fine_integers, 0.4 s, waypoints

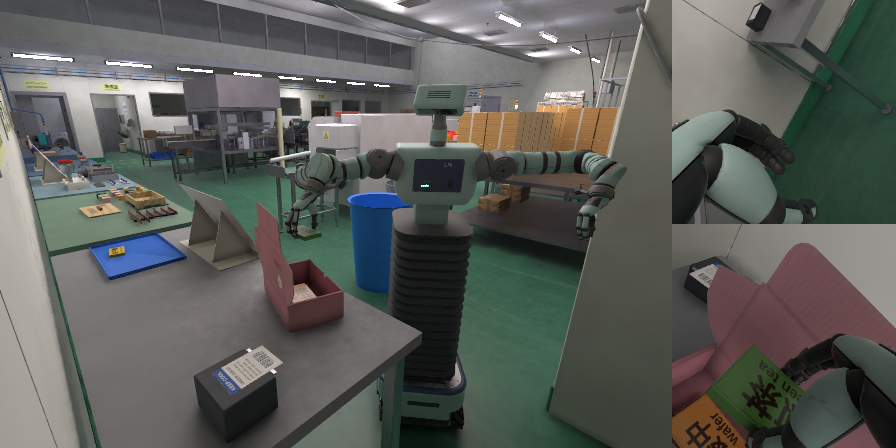R 534 -438 231, 12 8 -99, 72 -70 2, 52, tips 13 11 104, 17 76 107, 4 75 105. L 395 398 198, 13 11 -98, -64 76 0, 34, tips 13 -16 104, 18 -63 105, 3 -62 105. Base. Camera 1417 -237 545, -94 -12 -31, -12 99 -1
53431,-43776,23137,-28539,-12125,-2170,5172,1325,1096,10442,1675,7563,10700,398,7494,10532,39536,39766,19816,-10199,27951,922,3406,1267,-1588,10418,1776,-6278,10501,336,-6230,10506,0,0,0

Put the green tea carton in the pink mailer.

55035,-45127,9404,-29832,-8975,-2257,3734,1438,3600,9931,1618,6600,10739,447,5999,10328,39532,39752,19828,-10197,27950,928,3350,1267,-1588,10414,1773,-6208,10502,341,-6208,10526,13,13,0
